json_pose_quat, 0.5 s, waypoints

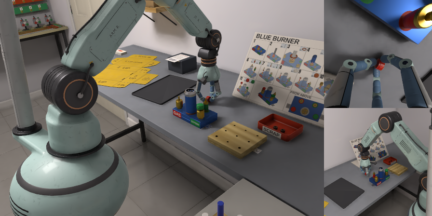R 523 -93 881, -1 -1 -100, 18 98 -1, 16, tips 0 -12 142, 17 5 145, -18 5 145. Base. Camera -367 -664 1404, 64 61 -46, 65 -75 -9
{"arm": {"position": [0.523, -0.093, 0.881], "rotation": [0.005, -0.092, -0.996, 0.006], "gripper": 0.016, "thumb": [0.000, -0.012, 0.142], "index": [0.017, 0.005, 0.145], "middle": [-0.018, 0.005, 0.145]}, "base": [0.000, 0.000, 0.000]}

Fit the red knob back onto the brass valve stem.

{"arm": {"position": [0.524, -0.090, 0.887], "rotation": [0.022, -0.091, -0.983, 0.156], "gripper": 0.001, "index": [0.006, 0.004, 0.140], "middle": [-0.006, 0.003, 0.140]}}
